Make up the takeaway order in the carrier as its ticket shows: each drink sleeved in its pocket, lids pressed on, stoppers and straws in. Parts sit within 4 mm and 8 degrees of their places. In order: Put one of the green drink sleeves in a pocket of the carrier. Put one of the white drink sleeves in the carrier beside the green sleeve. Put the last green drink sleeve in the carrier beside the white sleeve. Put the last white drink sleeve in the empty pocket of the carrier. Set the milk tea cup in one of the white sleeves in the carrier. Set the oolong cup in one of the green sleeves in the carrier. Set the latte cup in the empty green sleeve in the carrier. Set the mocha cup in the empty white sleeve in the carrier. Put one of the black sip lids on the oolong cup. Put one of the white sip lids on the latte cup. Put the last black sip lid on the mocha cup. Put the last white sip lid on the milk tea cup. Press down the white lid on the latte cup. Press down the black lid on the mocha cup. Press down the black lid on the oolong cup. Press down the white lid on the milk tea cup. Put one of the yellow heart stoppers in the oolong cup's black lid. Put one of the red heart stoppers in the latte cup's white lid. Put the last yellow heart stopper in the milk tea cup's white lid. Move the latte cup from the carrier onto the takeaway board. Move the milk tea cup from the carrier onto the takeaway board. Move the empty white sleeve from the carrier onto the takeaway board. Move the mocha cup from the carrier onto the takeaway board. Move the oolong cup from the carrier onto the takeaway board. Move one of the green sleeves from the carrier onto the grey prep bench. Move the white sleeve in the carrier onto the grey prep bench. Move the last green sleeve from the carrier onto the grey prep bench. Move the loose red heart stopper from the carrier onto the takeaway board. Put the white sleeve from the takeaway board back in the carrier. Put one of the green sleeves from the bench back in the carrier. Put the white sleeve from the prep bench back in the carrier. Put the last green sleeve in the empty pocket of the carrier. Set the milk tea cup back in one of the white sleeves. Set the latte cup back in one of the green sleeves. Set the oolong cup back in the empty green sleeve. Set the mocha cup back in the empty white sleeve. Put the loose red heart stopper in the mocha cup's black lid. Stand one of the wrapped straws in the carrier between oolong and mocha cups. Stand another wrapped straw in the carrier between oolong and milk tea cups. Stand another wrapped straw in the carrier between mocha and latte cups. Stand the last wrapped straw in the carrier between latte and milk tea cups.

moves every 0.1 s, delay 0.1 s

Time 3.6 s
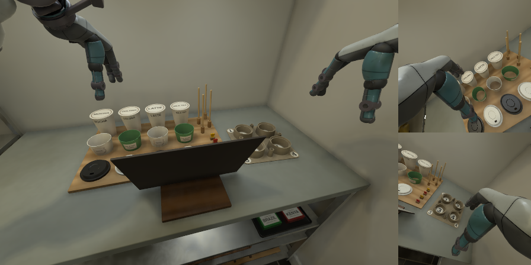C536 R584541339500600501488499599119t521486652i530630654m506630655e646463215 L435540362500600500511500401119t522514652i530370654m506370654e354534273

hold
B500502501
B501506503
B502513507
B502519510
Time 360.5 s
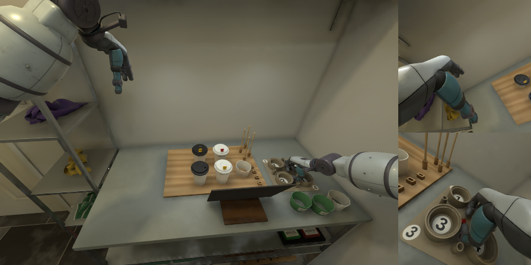C536 R632685400492600503492497600014t524534633i526583635m508554593e658568281 L432548394500600500511500401119t522514652i530370654m506370654e367559301

R501505500
R500504500
hold
hold
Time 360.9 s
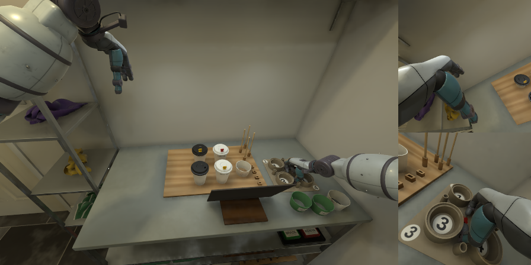C536 R632687400492600503492497600014t524534633i526583635m508554593e658569281 L432548394500600500511500401119t522514652i530370654m506370654e367559301

hold
hold
R500501500
hold
hold
R500503500
R500505500
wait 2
Rt501499501
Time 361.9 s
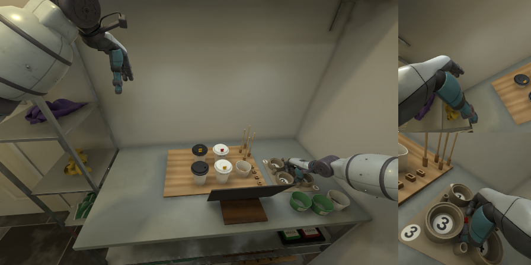C536 R632688401492600503492497600014t524534633i526583635m508554593e658569282 L432548394500600500511500401119t522514652i530370654m506370654e367559302

hold
Rt500501501i500499500
R500503500t500504501i500495500
R500502500
Ri500495500
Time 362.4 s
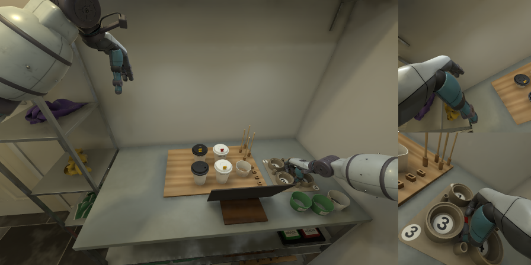C536 R632688400492600502492497600011t524536633i526580635m508554593e658569282 L432549394500600500511500401119t522514652i530370654m506370654e367559301

Rt500502500i500495500
hold
Rt500502500i500495500
Ri500495500
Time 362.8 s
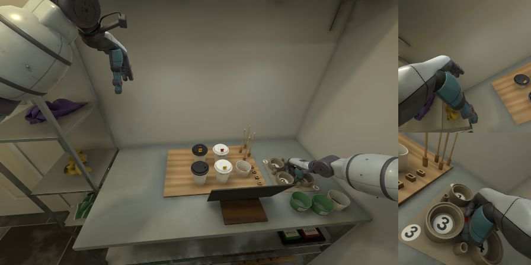C536 R632688400492600503492497600006t524538633i527575635m508554593e658569282 L432548394500600500511500401119t522514652i530370654m506370654e367559301

Rt500503501
Rt501500500i500499499m500500499
Rt500502499i500498498m500500497
Rm500499496
Rt500503499i501496499m500500496
Rm500500496
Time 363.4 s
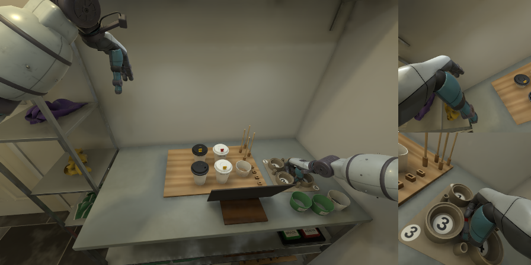C536 R632688401492600503492497600004t524539632i527573635m508554590e658569282 L432548394500600500511500401119t522514652i530370654m506370654e367559301

R500502500m500500496
hold
R500502500m500500496
R500500500
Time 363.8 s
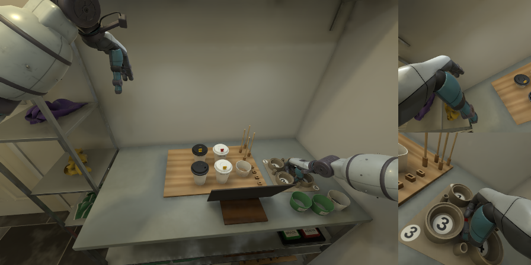C536 R632688401492600503492496600004t524539633i527573635m508554586e658569282 L432548394500600500511500401119t522514652i530370654m506370654e367559301

R500498500
R500496500m500501498
R500494500
R500493500
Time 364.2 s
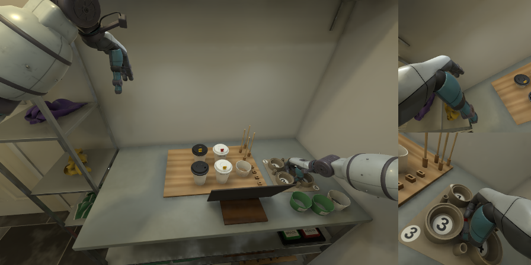C536 R632687400492600503492497600004t524539633i527573636m508554582e658569281 L432548394500600500511500401119t522514652i530370654m506370654e367559301

R500493500
hold
R500499500
hold
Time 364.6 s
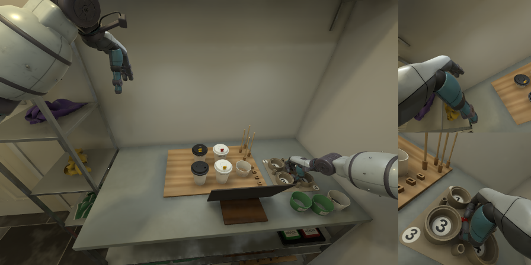C536 R632684401492600503492497600004t524539633i527573636m508555581e659568280 L432548394500600500511500401119t522514652i530370654m506370654e367559301

hold
R500497500e501496500
R500494501e501495501
R501492502
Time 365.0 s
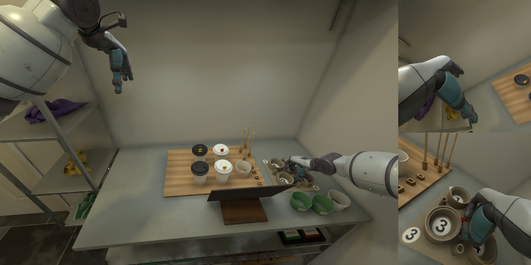C536 R632683400493600503492497600004t524539633i527573636m508555581e659567280 L432548394500600500511500401119t522514652i530370654m506370654e367559301

R501491503
R501491504
R500491506
R499491508
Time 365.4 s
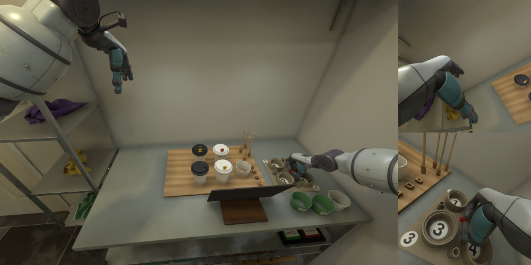C536 R632679402492600503492497600004t524539633i527573636m508555581e659565280 L432548394500600500511500401119t522514652i530370654m506370654e367559301

R496492508
R488495505
R478497502
R469498500
